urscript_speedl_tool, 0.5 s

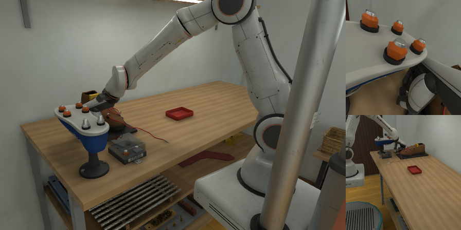R -300 442 788, -4 99 -12, -94 0 33, 2, tips 25 50 154, 25 84 157, 9 62 105, -14 57 93, -30 55 85. Base. Camera 445, 2 37 93, 100 -4 0

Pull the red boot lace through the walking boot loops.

speedl(in_tool([-0.011, 0.020, -0.078, 0.00, 0.00, 0.00]), a=5)
rq_move(251)
set_thumb([0.000, 0.000, 0.000])
set_index([0.000, 0.000, 0.000])
set_middle([0.000, 0.000, 0.000])
set_ring([0.000, 0.000, 0.000])
set_little([0.000, 0.000, 0.000])
set_base([0.000, 0.000, 0.000])
